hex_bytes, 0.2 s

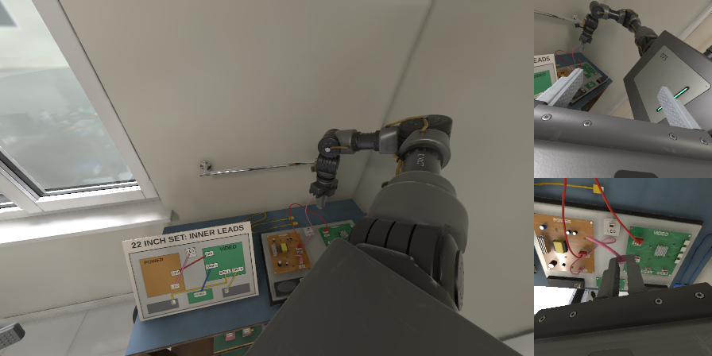R 233 564 540, 4 100 -6, 86 0 51, 12. L -275 250 3, 86 7 51, 49 -38 -78, 110. Base. Head -46 38. Camera 784, 0 61 79, 100 0 0

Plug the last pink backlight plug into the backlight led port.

8187998E07DBA1E9FAFFF800800800800800800000800800800800800
